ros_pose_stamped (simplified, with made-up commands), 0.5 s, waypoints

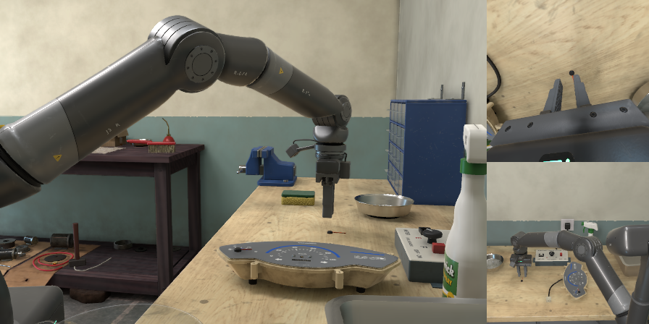R 686 347 55, -1 1 -100, 36 93 0, 24. Camera 412 -656 307, 8 99 -14, 100 -8 -1
pose: {position: {x: 0.6858, y: 0.3469, z: 0.0547}, orientation: {x: -0.181, y: -0.983, z: -0.002, w: 0.005}}
gripper: {position: 0.0236}

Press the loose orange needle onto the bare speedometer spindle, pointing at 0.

pose: {position: {x: 0.6875, y: 0.3503, z: 0.0412}, orientation: {x: -0.180, y: -0.984, z: -0.005, w: 0.003}}
